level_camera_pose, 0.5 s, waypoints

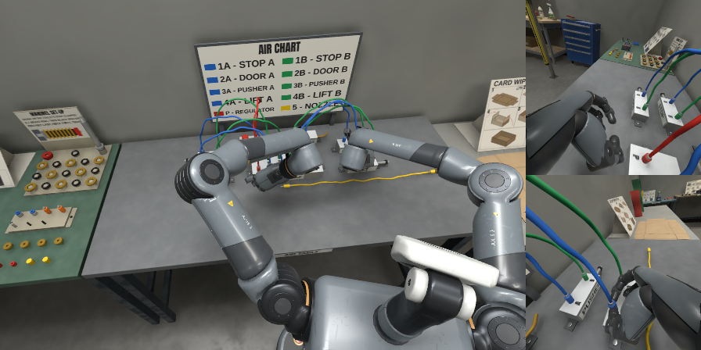R 324 786 734, -19 75 64, 98 15 12, 2, tips 17 33 108, 25 57 109, 6 45 62, -14 43 55. L -35 742 610, -28 74 61, 81 -16 57, 10, tips 18 -28 108, 26 -64 109, 6 -44 75, -13 -41 67. Base. Camera 854, -2 77 64, 100 3 0
R581696434481575564598515512002t500500500i500500500m500500500r500500500 L491685403472574561581484557010t500500500i500500500m500500500r500500500 B500500500

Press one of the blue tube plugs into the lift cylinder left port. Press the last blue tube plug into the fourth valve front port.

R581698434481574564598515512000t503510496i499489492m500499501 Lt500501500m500500499
